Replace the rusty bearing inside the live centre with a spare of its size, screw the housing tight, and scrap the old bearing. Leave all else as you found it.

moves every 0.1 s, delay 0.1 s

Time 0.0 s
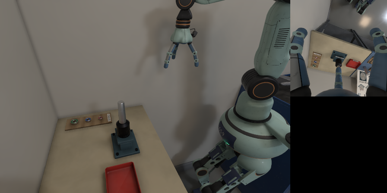C530 R541558431500600500513500401142t500418647i571541647m429541647e625486411

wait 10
B504500500
B515501500
B530502500
B544502500
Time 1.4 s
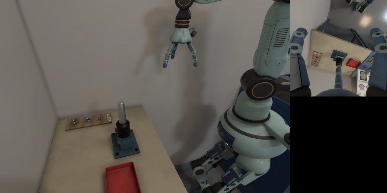C530 R537558430499600500513500401142t500418647i571541647m429541647e619486410

B554503500
B558503500
B559503500
B556503500
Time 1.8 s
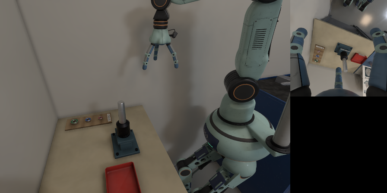C530 R512558425500600500513500401142t500418647i571541647m429541647e595486405

B548503500
B537502500
B523501500
hold
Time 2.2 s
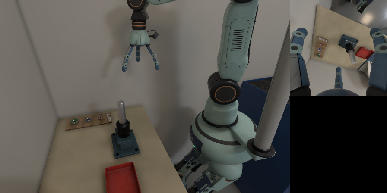C530 R494559422500600500513500401142t500418647i571541647m429541647e578486402

hold
hold
hold
hold
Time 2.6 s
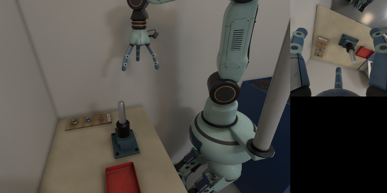C530 R495558422500600500513500401142t500418647i571541647m429541647e579486402

hold
hold
R501499500500501500500t500501500i499500500m501500500
R499498499500507500500t500512500i490494500m510494500
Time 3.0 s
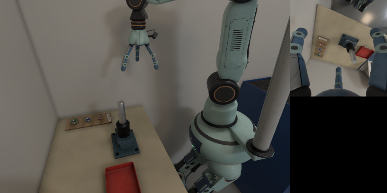C530 R495558422500600500512500401142t500418647i571541647m429541647e579486402

R498496497500515500500
R496495491500529500500t500510499i491495499m509495499
R493496485500542500500t500507499i491495499m509495499
R491499481500550500500t500506500i490495500m510495500
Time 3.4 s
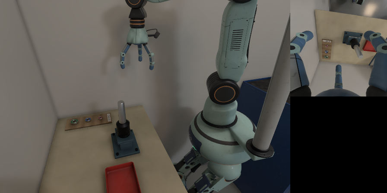C530 R493556419500600500471500404118t500432646i558533647m442533647e578486403

R491501479500554500500t500505500i490494500m510494500
R491502479500556500500t500506500i489494500m511494500
R491504479499555500500t500507500i490494500m510494500
R491505479499556501500t500508500i490494500m510494500
